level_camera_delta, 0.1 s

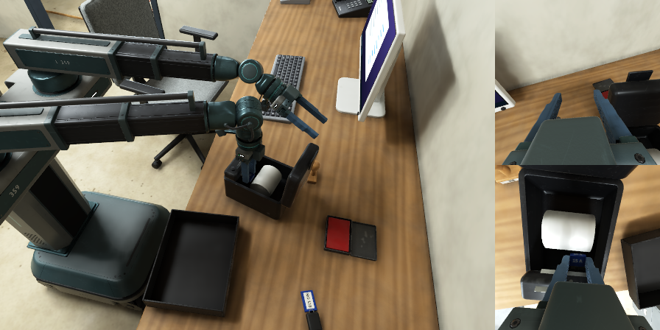R 0 764 584, 0 100 0, -49 0 -87, 28. L 192 632 650, 78 44 -44, -50 0 -87, 58. Camera 864, 0 78 63, 100 1 0

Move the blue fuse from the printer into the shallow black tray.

R500494500500500500496 L500494500500500501500
